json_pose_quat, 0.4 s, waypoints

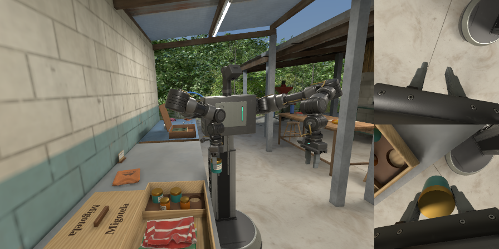R 355 -164 178, 0 -1 -100, -89 46 0, 59. L 516 279 211, 0 0 -100, -100 -1 0, 38. Base. Camera 1280 -392 602, -98 8 -19, 9 99 -5
{"right": {"position": [0.355, -0.164, 0.178], "rotation": [0.002, 0.518, -0.855, 0.002], "gripper": 0.059}, "left": {"position": [0.516, 0.279, 0.211], "rotation": [0.000, -0.709, 0.705, 0.001], "gripper": 0.038}, "base": [0.000, 0.000, 0.000]}

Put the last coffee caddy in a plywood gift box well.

{"right": {"position": [0.353, -0.163, 0.179], "rotation": [0.000, 0.518, -0.855, 0.003], "gripper": 0.049}, "left": {"position": [0.513, 0.279, 0.212], "rotation": [0.001, -0.709, 0.705, 0.000]}, "base": [0.028, 0.000, -0.004]}
